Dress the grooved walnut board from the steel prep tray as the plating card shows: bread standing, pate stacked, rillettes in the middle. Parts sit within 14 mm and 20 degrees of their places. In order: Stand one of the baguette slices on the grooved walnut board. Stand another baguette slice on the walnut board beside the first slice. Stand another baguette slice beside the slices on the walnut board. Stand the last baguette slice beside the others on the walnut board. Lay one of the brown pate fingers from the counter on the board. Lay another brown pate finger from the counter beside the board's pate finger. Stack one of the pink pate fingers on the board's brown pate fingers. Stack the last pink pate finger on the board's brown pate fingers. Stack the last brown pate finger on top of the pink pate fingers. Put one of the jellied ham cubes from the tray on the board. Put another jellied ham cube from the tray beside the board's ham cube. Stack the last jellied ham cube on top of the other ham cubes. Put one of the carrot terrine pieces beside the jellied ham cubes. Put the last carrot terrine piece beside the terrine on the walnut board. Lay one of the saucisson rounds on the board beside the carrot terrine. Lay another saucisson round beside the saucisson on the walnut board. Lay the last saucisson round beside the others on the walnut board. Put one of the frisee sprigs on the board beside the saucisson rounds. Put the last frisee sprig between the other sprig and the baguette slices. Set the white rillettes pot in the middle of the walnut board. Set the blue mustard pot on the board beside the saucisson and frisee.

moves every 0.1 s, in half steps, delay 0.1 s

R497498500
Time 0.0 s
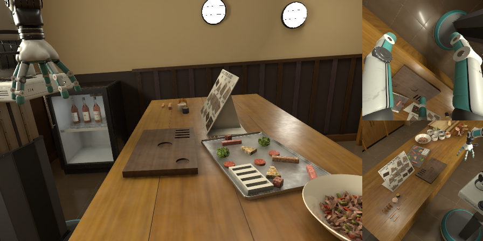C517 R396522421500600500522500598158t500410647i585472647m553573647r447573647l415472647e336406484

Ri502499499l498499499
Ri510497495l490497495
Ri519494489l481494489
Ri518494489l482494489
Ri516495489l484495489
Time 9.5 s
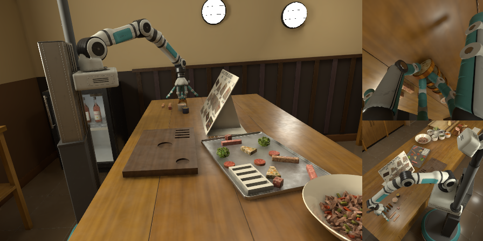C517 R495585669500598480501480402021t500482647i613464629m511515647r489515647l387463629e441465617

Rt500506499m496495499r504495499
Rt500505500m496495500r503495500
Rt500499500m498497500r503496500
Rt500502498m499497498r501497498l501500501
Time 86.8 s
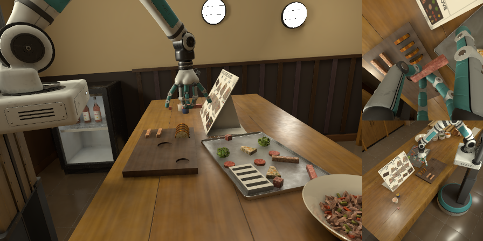C517 R500554489501600500506500400015t500484646i596469642m508513646r491513646l411471645e442422440

R405500538502506501500i494502503m499494497
R407502537
R411504535500504500500
R415510533500504500500i498501501r501495498
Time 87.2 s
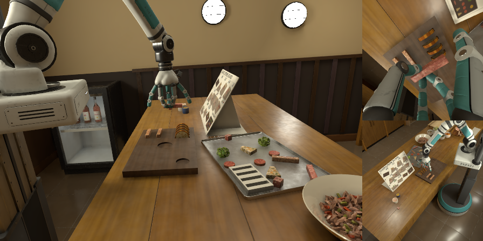C517 R479555498500600500501500400015t500484646i591470644m509512646r491512646l411471645e433419443

R422516531502504501500
R433524526500504503500
R451536517
R471550509502502501500
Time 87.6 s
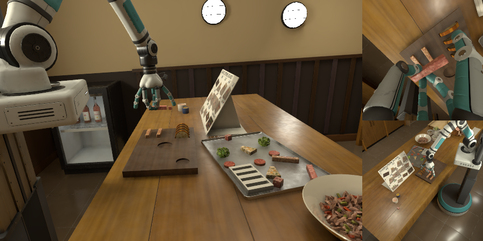C517 R462559505500600500498500400015t500484646i590471645m509512646r491513646l411471645e427419448

R488558504
R496558499
R498550499
R500540497
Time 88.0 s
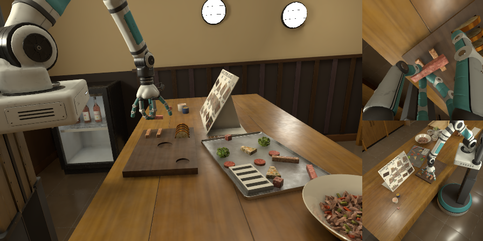C517 R458571507500600500497500400015t500484646i590471645m509512646r491513646l411471645e429425455

R498520496
R498504496
hold
hold
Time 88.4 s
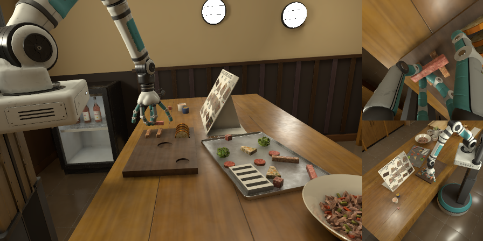C517 R458577507500600500497500400015t500484646i590471645m509512646r491513646l411471645e431429458

R496506495
R495516494498502499500t500507497m499495498r501496499
R495520494t500502499m500498499r500499499
R498516496t500499500m500501500r500501500
